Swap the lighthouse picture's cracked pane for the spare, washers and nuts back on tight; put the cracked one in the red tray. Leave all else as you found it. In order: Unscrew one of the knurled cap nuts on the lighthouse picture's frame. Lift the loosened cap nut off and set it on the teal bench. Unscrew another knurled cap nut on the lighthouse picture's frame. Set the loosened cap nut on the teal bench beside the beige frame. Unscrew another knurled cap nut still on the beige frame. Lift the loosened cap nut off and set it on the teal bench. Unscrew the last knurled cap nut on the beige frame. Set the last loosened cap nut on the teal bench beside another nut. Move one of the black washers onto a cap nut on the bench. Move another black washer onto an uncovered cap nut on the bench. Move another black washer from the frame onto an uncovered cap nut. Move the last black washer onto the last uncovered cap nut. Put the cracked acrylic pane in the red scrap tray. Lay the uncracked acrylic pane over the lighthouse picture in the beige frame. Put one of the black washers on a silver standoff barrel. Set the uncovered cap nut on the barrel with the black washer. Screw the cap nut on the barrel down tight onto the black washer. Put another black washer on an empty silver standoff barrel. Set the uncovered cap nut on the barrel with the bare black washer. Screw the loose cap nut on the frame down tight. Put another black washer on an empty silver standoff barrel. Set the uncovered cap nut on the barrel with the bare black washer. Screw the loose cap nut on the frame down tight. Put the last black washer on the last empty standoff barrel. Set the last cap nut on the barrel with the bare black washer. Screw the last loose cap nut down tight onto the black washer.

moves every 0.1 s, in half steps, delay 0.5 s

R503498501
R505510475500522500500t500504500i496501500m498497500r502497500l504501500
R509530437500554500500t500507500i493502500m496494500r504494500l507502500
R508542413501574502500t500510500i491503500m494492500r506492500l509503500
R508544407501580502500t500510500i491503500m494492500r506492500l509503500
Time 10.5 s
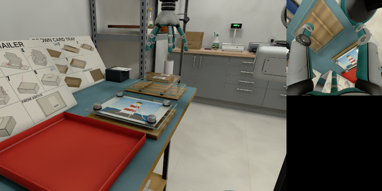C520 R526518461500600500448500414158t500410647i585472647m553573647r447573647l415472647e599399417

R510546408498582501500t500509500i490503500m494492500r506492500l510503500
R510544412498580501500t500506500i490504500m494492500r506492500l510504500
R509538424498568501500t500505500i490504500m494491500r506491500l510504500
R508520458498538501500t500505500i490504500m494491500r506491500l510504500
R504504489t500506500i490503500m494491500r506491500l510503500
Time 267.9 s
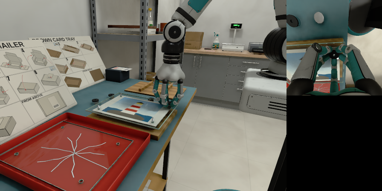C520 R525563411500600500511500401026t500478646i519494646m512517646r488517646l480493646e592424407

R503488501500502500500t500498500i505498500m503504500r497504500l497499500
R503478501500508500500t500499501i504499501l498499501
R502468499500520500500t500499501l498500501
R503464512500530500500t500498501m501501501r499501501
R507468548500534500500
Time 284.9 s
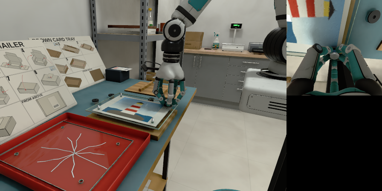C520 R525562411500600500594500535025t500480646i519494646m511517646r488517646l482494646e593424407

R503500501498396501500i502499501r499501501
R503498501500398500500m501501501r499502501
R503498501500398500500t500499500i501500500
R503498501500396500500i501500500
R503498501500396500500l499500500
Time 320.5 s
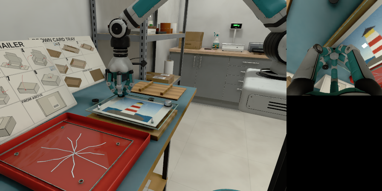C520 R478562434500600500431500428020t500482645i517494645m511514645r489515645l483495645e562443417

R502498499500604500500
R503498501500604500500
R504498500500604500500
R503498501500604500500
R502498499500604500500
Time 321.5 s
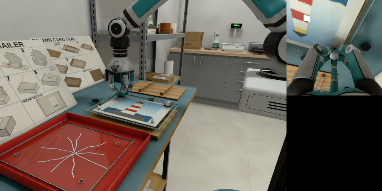C520 R478562434501600500460500592020t500482645i517495645m510515645r489515645l483494645e561443417

R503498501500604500500
R503498501501604502500
R503498501501604502500
R502498499500584500500t500504498i493503496m495494496r505495496l507501496
R502498499500542500500t500501500i499500500m499499500r500499500l501500500
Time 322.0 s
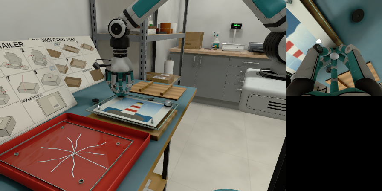C520 R478562434500600500554500584020t500482645i517494645m510514645r489515645l483495645e561443417

Rt500499500i501500500m500501500r499500500l499500500
R503498501500498500500r499500500
R503498501500478500500t500499499m500500499r499501499l499499499
R503498501498438501500t500499500i501500500m500501500l499499500
R504496500498408501500t500496500i503499500m502503500r498503500l497499500
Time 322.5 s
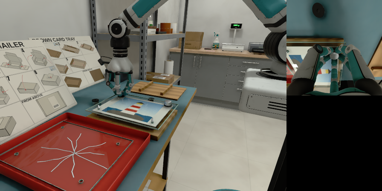C520 R478562434500600500599500514021t500482645i518494645m511515645r489515645l483495645e561443417

R504496500500398500500r499503500
R503496501500396500500r499502500
R503498501500396500500t500498500i502499500m501501500r499501500l498499500
R503498501500396500500t500498501i502499501m501501501r499501501l498499501
R503498501500398500500m501501501l498499501
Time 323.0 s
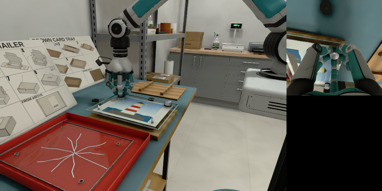C520 R478562434500600500590500543025t500480646i519494646m512517646r487517645l481494645e561443417

R503498501498398501500m501501501r499501501
R503498501498396501500i501500500
R503498501500396500500
R503498501500398500500
R503498501500398500500
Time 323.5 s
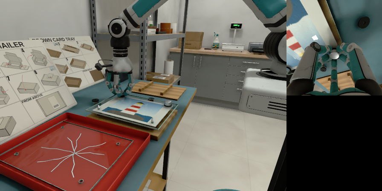C520 R478562434500600500514500599033t500475646i523493646m514519646r486519646l477493646e561443417

R503498501500396500500
R503498501500396500500
R503498501500398500500
R503498501500398500500
R503498501500396500500
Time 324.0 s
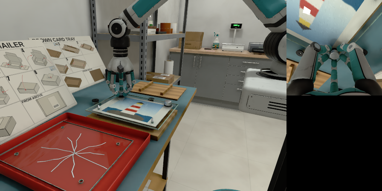C520 R478562434500600500426500567034t500475647i524493646m514520647r485520646l477492646e561443417

R503496501500396500500
R503496501500398500500
R502498499500398500500
R502498499500396500500
R503498501500396500500
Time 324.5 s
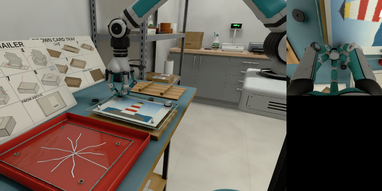C520 R478562434500600500403501476034t500475647i524493646m514520647r485520646l477492646e561443417

R503498501500398500500
R503498501498398501500
R503498501498396501500
R503498501500396500500
R503498501500398500500
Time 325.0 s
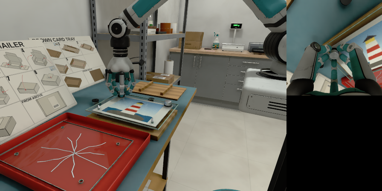C520 R478562434500600501466501406034t500475647i524493646m514520647r485520646l477492646e561443417

R502498499500400500500t500501500m499499500l501500500
R503498501501432502500t500504500i496501500m497496500r502497500l504501500
Rt500505500r503497500
Rt500505500i496501500m497496500r503497500l504501500
Rt500504500i496501500m498497500r503497500l504501500
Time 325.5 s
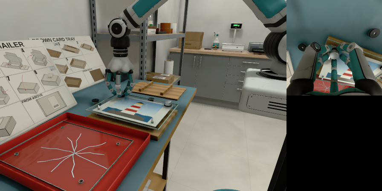C520 R478562434500600500559500419034t500475647i524493646m514520647r485520646l477492646e561443417

Rt500503499i496501499m498496498r502497499l504501499
Rt500506497i492503496m495492495r505493496l508503496
R503496501500502500500t500509495i487504493m491488492r508489493l513504493
R503496501500534500500t500510494i487504492m491488492r508489492l513504492
R503496501500576500500t500509495i488504493r507490493
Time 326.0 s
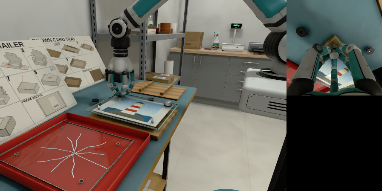C520 R478562434500600500586500448025t500480647i520494646m511516647r488517646l480493646e562443417

R503496501500600500500
R503494501500604500500
R503494501500604500500i489505494
R503494501500604500500
R503494501501604502500
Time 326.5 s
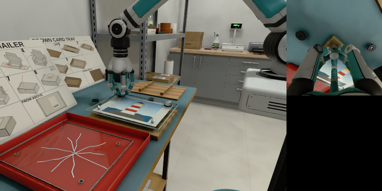C520 R478562434500600500574500433020t500482646i517494645m510514646r489515645l483495646e562443417

R503496501501604502500
R503494501500602500500
R503494501500602500500
R503494501500604500500
R503494501500604500500
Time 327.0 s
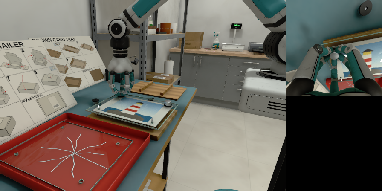C520 R478562434500600500486500401020t500482646i517494645m510514646r489515645l483495645e561443417

R503496501500604500500
R503494501501604502500
R503494501501604502500i489506493l513502493
R503494501500604500500
R503494501500604500500
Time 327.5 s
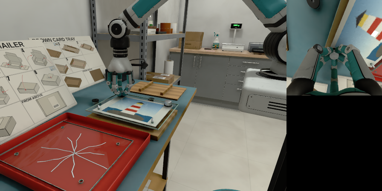C520 R478562434501600500410501457020t500482646i517494645m510514646r489515645l483495645e561443417

R504494498500604500500
R504494498501604502500
R503494501501604502500
R503494501500602500500
R502494499498602501500
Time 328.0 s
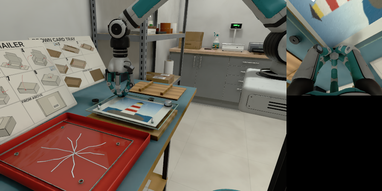C520 R478562434501600500414501551020t500482646i517494645m510514646r489515645l483494645e561443417

R502494499498604501500
R504494500500604500500
R504494500500604500500
R502494499500604500500
R502494499500604500500
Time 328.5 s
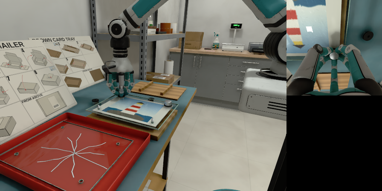C520 R478563434500600500494500600020t500482646i517495645m510514646r489515645l483494645e561443417

R502494499500604500500
R503494501500590500500t500506497i493503496m494493495r504493496l508502496
R503494501500550500500t500501499i498501499m499498499r501498499l502500499
Rt500499500i501500500m500501500r500501500l499500500
Rr500501500
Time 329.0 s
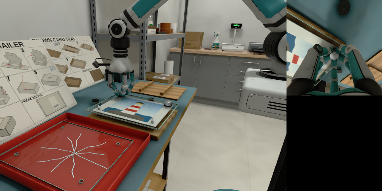C520 R478563434500600500580500560020t500482646i517494645m510514646r489515645l483494645e561443417

R503496501500484500500t500499500i501500500m500501500r500501500
R504498500500446500500m500500499r499501499l499500499
R504498500500412500500t500496499i503499499m502502499r498503499l497499499
R503498501500398500500m503503499l496498499
R503498501500396500500i502499500r499501501l498499501
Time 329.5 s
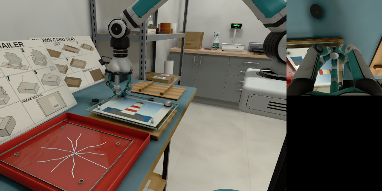C520 R478562434500600500599500512023t500481646i519494646m511516646r488517646l481494646e561443417

R504498500500398500500t500498501i502499501m502503501r499500501l498499501
R504498500498398501500r499500501
R503498501498396501500i502499501m501501501r499501501l498500501
R503498501500396500500
R503498501500398500500t500499500
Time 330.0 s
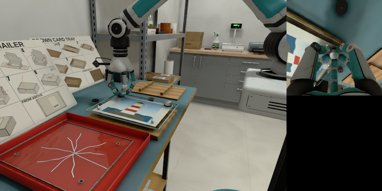C520 R478562434500600500570500571030t500477645i521493645m513518645r487519645l479493645e561443417

R503498501500398500500
R503498501500396500500
R503498501500396500500
R503498501500398500500
R503498501500398500500
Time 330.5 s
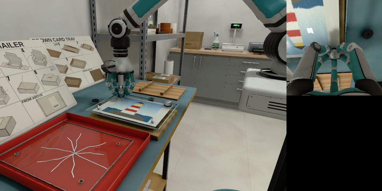C520 R478562434500600500480500598034t500475646i523492646m514520646r486520647l476492647e561443417

R503496501500396500500
R503496501500396500500
R503498501500398500500
R503498501500398500500
R503498501500396500500
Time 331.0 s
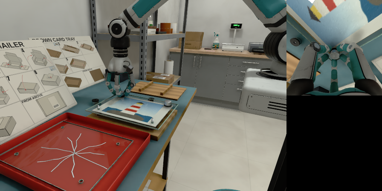C520 R478562434500600500408500539034t500474646i524492646m514520646r485520647l476492647e561443417

R503498501500396500500
R500498500500398500500
R500498500500398500500
R503498501500396500500
R504498500500396500500
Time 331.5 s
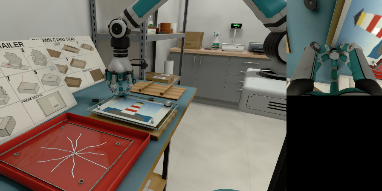C520 R478562434500600500417500445034t500474646i524492646m514520646r485520647l476492647e561443417

R503496501500398500500
R503496501500398500500
R503498501500396500500
R503498501500396500500l501500500
R502498499498424501500t500503500i497501500m498497500r502497500l504501500
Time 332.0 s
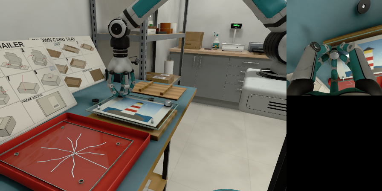C520 R478562434500600500499500400034t500474646i524492646m514520646r485520647l476492647e561443417

R502498499498468501500t500504500i496502500m497496500r503496500l505502500
R503498501t500504500m497496500r503496500l505502500
Rt500504500i496502500m497496500r503496500l504501500
Rt500501500i499500500m499499499r501499499l502500499
Rt500503499i495501498m497496497r504495497l506502497
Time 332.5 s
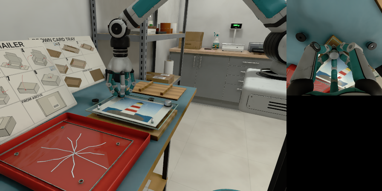C520 R478562434500600500581500442034t500474646i524492646m514520647r485520647l476492647e561443417

Rt500506497i491503495m494492495r506492494l510503494
R503498501500528500500i490503495m494491495r507491495l511504495
R503496501500570500500t500506497r506491495l510503495
R503496501500596500500t500505497i492503496m495493496r505492495
R504496503500602500500t500506497i491504495m493492495r506491494l511503494
R504496503500604500500t500507496i489505494m492491494r507489493l513503493
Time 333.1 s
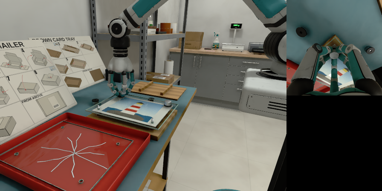C520 R478562434500600500585500447024t500479646i519494646m511516646r489516646l482494646e561443417

R504496503502604499500t500508496i488506493m492490493r507488493l514504492
R503496501502604499500
R503496501500604500500
R503496501500604500500t500507496m492490493
R503496501500604500500l514503492
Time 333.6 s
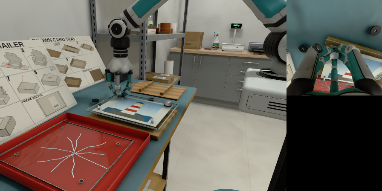C520 R478562434500600500537500407021t500481645i517494646m511514646r490515646l483495646e561443417

R504496500500602500500
R504496500500602500500
R504496500500604500500
R504496500500604500500
R504496500500604500500
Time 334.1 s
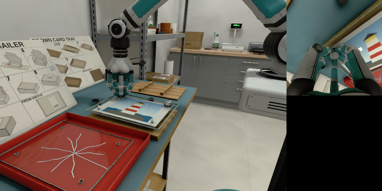C520 R478563434500600500443500418020t500481645i517494645m510514645r490515646l483495646e561443417

R504496500500604500500
R504496500500604500500
R504496498500604500500
R504496498500604500500
R504494498500604500500
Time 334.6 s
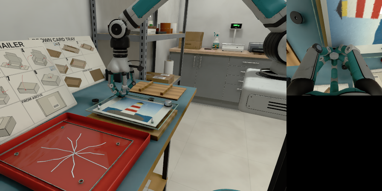C520 R478563434500600500400500501020t500481645i517494645m510514645r490515646l483494646e561443417

R504496498500604500500t500507497i489505494r506487493
R502496499501602502500
R502494499499602503500
R502496499498604501500
R502496499500604500500
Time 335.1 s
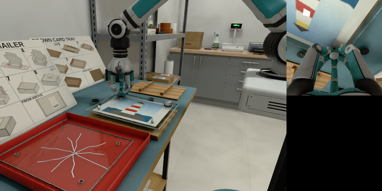C520 R478563434501600500446500584020t500481645i517494645m510514645r490515646l483494646e561443417

R502496499500604500500
R502496499500604500500
R502496499500604500500
R502496499501596502500t500505497i492504495m494492494r506491494l510504494
R502496499501558502500t500502499i497501498m498497498r502497498l504501498
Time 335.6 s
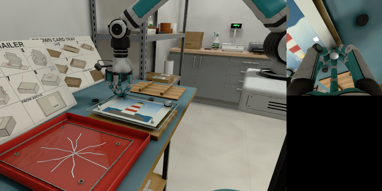C520 R478563434500600500540500592020t500481645i517494645m510514645r489514646l483494646e561443417

R500494500500520500500t500499500i501500500m500501500r499500500l499500500
R500496500500502500500r499500500
R503496501500490500500t500499500m500501500r499500500l499499500
R503496501500454500500t500499500i501500500
R503498501500416500500t500497500i503499500m501502500r498502500l497499500
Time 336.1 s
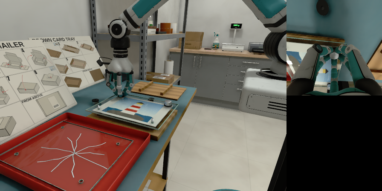C520 R478563434500600500598500520020t500481645i517494645m510514645r489514646l483494646e561443417

R503498501500400500500m502502499r498502499l497499499
R503498501498398501500l498499500
R503498501498398501500t500499500i502499500m502502500r499502500l497499500
R504498500500396500500t500499501m502502501r499502501
R504498500500396500500t500498501i502499501r499502501l497500501
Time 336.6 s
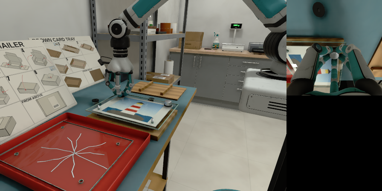C520 R478562434500600500597500526025t500479646i519494646m511517646r488516646l481493646e561443417

R503498501500396500500
R503498501500398500500
R503498501500398500500
R503498501500396500500r500501500
R503498501500396500500
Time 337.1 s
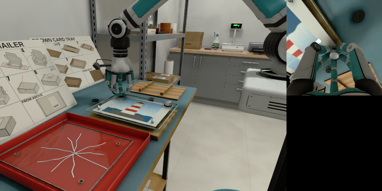C520 R478562434500600500533500594031t500476646i523493646m514519646r486519646l478492646e561443417

R503498501500398500500
R503498501500398500500
R503496501500396500500
R503496501500396500500
R503498501500398500500
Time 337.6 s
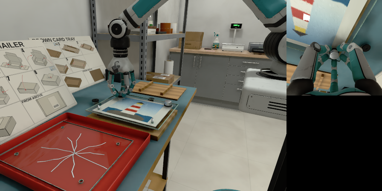C520 R478562434500600500440500580034t500475647i524492647m514520646r485520646l476493647e561443417

R503498501500398500500
R503498501500396500500
R503498501500396500500
R503498501500398500500
R503498501500398500500
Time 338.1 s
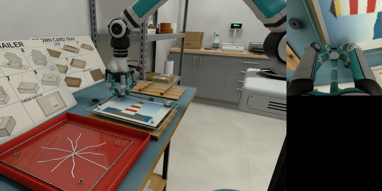C520 R478562434500600500400500495034t500475647i524492647m514520646r485521646l476493647e561443417

R503498501500396500500
R502498499500396500500
R502498499500398500500
R503498501500398500500
R503496501500396500500
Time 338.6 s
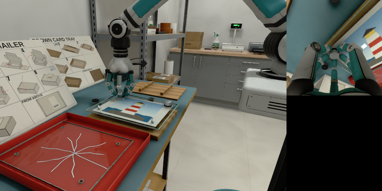C520 R478562434500600500448500415034t500475647i524492647m514520646r485521646l476493647e561443417

R503496501500396500500
R503498501500418500500t500503500i497501500m499498500r501498500l503501500
R503498501500460500500t500505500i495502500m498497500r502496500l505501500
Rt500505500i495502500m498497500r503496500l505501500
Rt500505500i495501500m498496500r503496500l505501500
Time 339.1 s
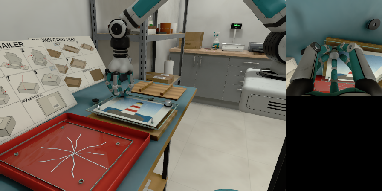C520 R478562434500600500542500409034t500475647i524492647m514520646r485521646l476493647e561443417

Rt500501499i497501499m499499499r501499499l502501499
Rt500505497i493502496m496495497r504495497l507502496
Rt500508495i488504493m493491494r507490494l512504493
R503498501498520501500t500510495i486505492m492489493r508488493l514505492
R503496501499560503500i487504493l513504493
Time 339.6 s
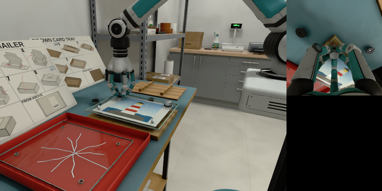C520 R478562434500600500585500447027t500479647i520494647m513518646r487518647l480493647e561443417

R503496501501592502500
R502496499500602500500
R503496501500604500500i488505493
R503496501500604500500
R503496501500604500500
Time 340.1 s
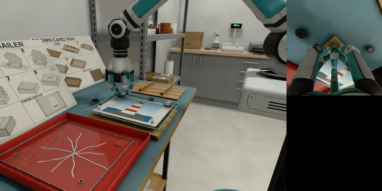C520 R478563434500600500581500441021t500482645i517494646m511515645r490515645l483495646e561443417

R503496501500604500500
R503496501500602500500
R503496501500602500500
R503496501500604500500
R503496501500604500500
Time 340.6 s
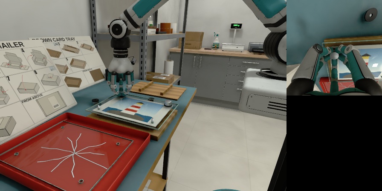C520 R478563434500600500502500400021t500482645i516494646m511515645r490515645l483495646e561443417

R503496501500604500500r505488493l513503493
R503496501500604500500
R503496501501604502500
R503496501501604502500
R503496501500604500500
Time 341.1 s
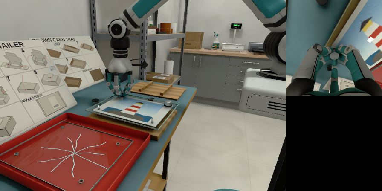C520 R478563434500600500418501443021t500482645i516494646m511515645r490515645l483495646e561443417

R503496501498604501500
R503496501500604500500
R503496501500604500500
R503496501501602502500
R504496500501602502500
